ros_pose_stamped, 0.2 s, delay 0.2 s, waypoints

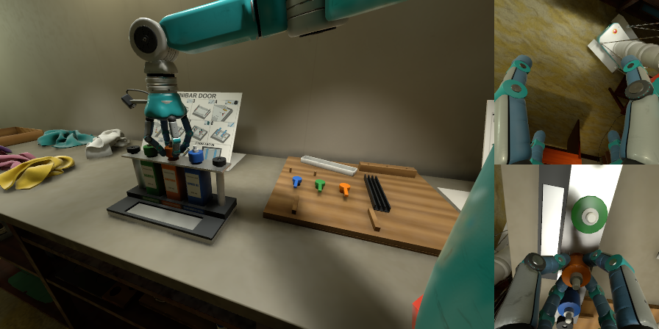R 567 -252 958, 1 0 -100, -18 -98 0, 25, tips 0 -19 123, 19 0 123, 0 19 122, -19 0 123. L 347 300 1219, 0 0 -100, 0 -100 0, 126, tips 0 73 123, 73 0 123, 0 -73 123, -73 0 123. Base. Head -46 23. Camera 142 -66 1105, 64 -66 -39, -72 -70 0
right_pose: {position: {x: 0.5674, y: -0.2522, z: 0.9583}, orientation: {x: -0.996, y: 0.091, z: -0.003, w: 0.002}}
right_gripper: {position: 0.0250}
right_thumb: {thumb_x: 0.0000, thumb_y: -0.0194, thumb_z: 0.1229}
right_index: {index_x: 0.0189, index_y: 0.0000, index_z: 0.1232}
right_middle: {middle_x: 0.0000, middle_y: 0.0190, middle_z: 0.1224}
right_ring: {ring_x: -0.0195, ring_y: 0.0000, ring_z: 0.1228}
left_pose: {position: {x: 0.3471, y: 0.3000, z: 1.2192}, orientation: {x: 1.000, y: 0.000, z: -0.002, w: 0.000}}
left_gripper: {position: 0.1261}
left_thumb: {thumb_x: 0.0000, thumb_y: 0.0727, thumb_z: 0.1231}
left_index: {index_x: 0.0728, index_y: 0.0000, index_z: 0.1231}
left_middle: {middle_x: 0.0000, middle_y: -0.0728, middle_z: 0.1231}
left_ring: {ring_x: -0.0728, ring_y: 0.0000, ring_z: 0.1231}
base: {forward: 0.0000, left: 0.0000, turn_left: 0.000}
head: {pan: -0.797, tilt: 0.404}

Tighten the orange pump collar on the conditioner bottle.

right_pose: {position: {x: 0.5675, y: -0.2519, z: 0.9584}, orientation: {x: -0.957, y: 0.292, z: -0.002, w: 0.000}}
right_gripper: {position: 0.0106}
right_thumb: {thumb_x: 0.0000, thumb_y: -0.0057, thumb_z: 0.1163}
right_index: {index_x: -0.0013, index_y: 0.0000, index_z: 0.1130}
right_middle: {middle_x: 0.0000, middle_y: 0.0001, middle_z: 0.1122}
right_ring: {ring_x: 0.0004, ring_y: 0.0000, ring_z: 0.1125}
left_pose: {position: {x: 0.3468, y: 0.3002, z: 1.2194}, orientation: {x: 1.000, y: 0.000, z: -0.001, w: 0.000}}
head: {pan: -0.794, tilt: 0.403}
